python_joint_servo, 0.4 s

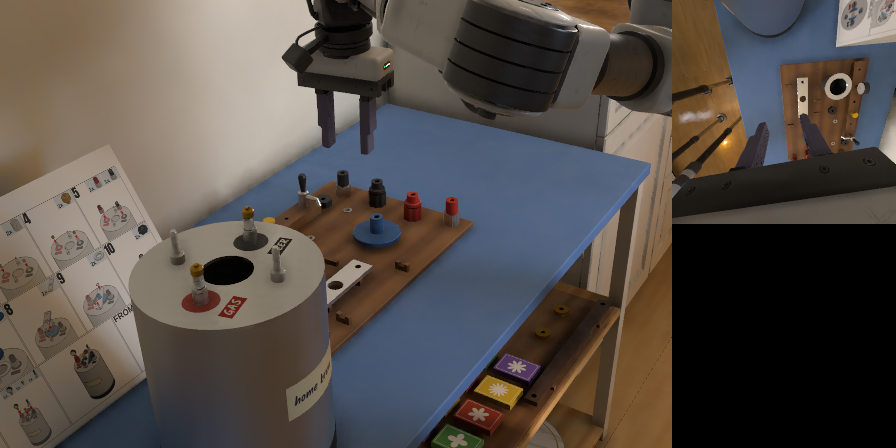R joints -74 108 81 123 71 88 44, 626 66 299, 0 2 -100, 100 -7 0, 44. Torso joints 629. Base. Camera 215 1001 776, 36 -78 -51, -92 -39 -5
arm.servo_j([-1.288, 1.883, 1.415, 2.143, 1.236, 1.541, 0.765])
arm.gripper.move(0.044)
torso.move(0.629)
base.move(0.000, 0.000, 0.000)

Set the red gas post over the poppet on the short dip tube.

arm.servo_j([-1.074, 1.857, 1.530, 2.238, 1.326, 1.435, 0.374])
